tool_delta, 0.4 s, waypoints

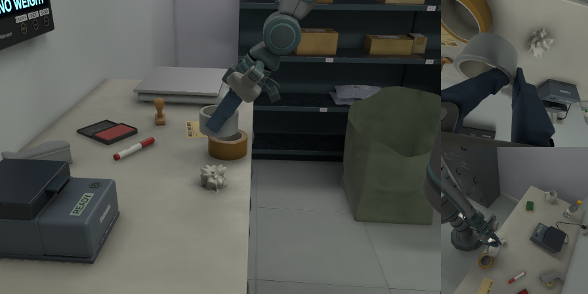R -12 353 864, -54 83 8, -16 -1 -99, 9. Camera 1378, 0 43 90, 100 -1 0

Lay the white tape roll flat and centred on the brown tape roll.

R515422513509500511491
